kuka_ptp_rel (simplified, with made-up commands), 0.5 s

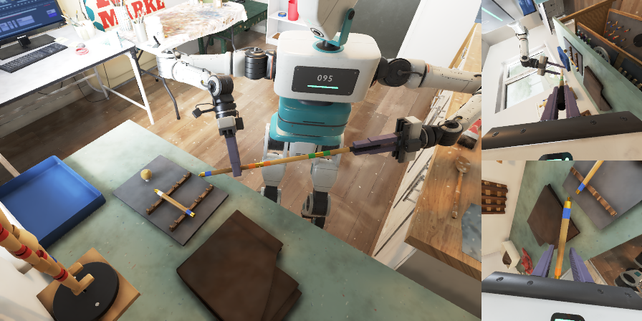R joints 96 82 -84 136 80 -64 137, 446 -246 1001, 56 27 -78, -79 -9 -60, 40. L joints 27 88 -38 134 -14 31 167, 358 105 1061, 23 -96 -15, 22 20 -96, 14. Torso joints 326. Base. Camera 971 -147 1612, -68 -11 -73, -15 99 -1

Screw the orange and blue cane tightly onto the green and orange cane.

R: PTP_REL {A1 -0.04, A2 0.18, A3 0.01, A4 0.03, A5 -0.02, A6 0.11, A7 -0.13}
R: GRIP(11.8)
L: PTP_REL {A1 -0.05, A2 0.05, A3 0.03, A4 0.02, A5 0.11, A6 0.00, A7 -0.12}
L: GRIP(0.0)
